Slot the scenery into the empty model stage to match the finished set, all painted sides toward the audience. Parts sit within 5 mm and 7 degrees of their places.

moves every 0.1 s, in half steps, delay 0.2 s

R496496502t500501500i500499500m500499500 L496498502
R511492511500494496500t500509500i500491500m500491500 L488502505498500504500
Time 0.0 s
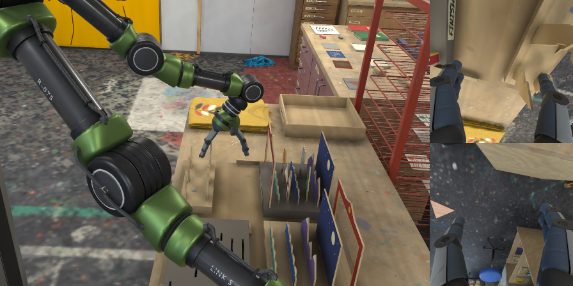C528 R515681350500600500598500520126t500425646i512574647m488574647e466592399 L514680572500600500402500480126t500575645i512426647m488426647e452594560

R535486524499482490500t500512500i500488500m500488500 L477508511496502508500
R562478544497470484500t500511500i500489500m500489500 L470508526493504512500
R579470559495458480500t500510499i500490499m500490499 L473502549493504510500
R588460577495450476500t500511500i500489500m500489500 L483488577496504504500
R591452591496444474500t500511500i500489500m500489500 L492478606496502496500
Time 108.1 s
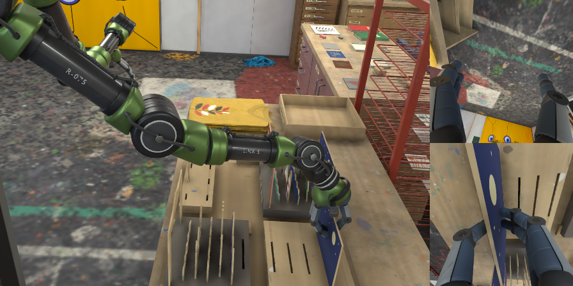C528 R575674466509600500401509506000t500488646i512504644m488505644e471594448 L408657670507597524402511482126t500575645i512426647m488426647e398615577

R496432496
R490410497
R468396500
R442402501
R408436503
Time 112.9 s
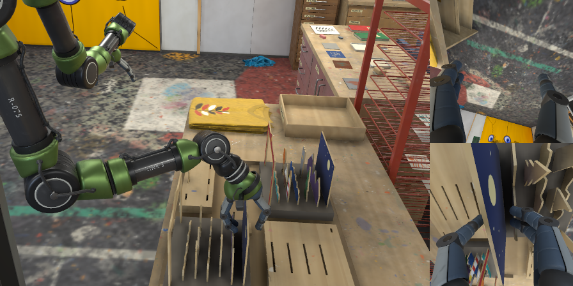C528 R523673469509600500401509507048t500461645i512526647m488526646e420622438 L408657670507597524402511482126t500575645i512426647m488426647e399615577

hold
hold
R498482498
R498462498
R496428498
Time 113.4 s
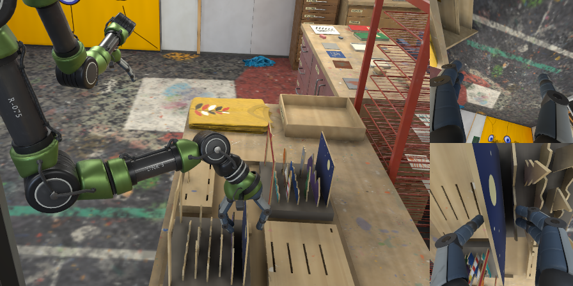C528 R523673469509600500401509507054t500461645i512533646m488532646e420622438 L408657670507597524402511482126t500575645i512426647m488426647e399615577

R488402497
R470382498
R448376501
R434382502
R430392502
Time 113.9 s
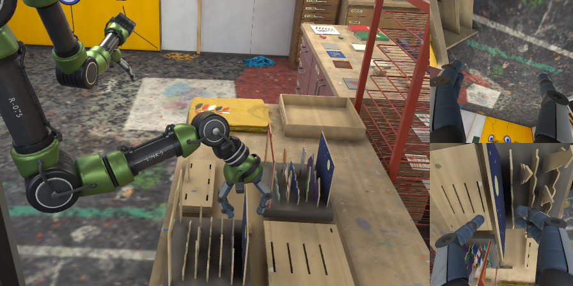C528 R519653469509600500401509507054t500461645i512533646m488533646e419622438 L408657670507597524402511482126t500575645i512426647m488426647e399615577

R440414501
R456436499
R474464498
hold
hold
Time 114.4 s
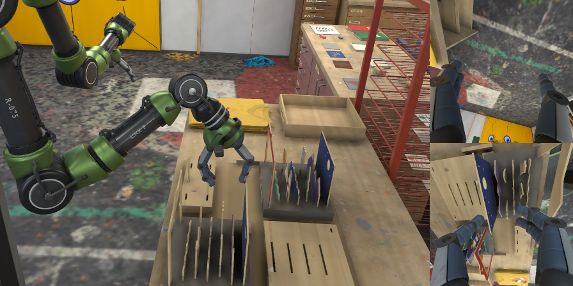C528 R508637470509600500401509507054t500461645i512533646m488533646e417622437 L407657670507597524402511482126t500575645i512426647m488426647e399615577

hold
hold
hold
hold
hold
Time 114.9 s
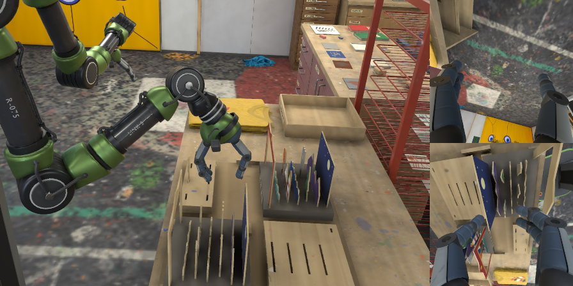C528 R508636470509600500401509507054t500461645i512533646m488533646e417622438 L408657670507597524402511482126t500575645i512426647m488426647e399615577

hold
hold
hold
hold
hold
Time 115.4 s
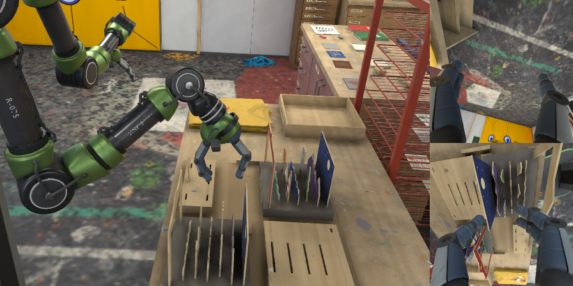C528 R508636470509600500401509507054t500461645i512533646m488533646e417622438 L408657670507597524402511482126t500575645i512426647m488426647e399615577

done
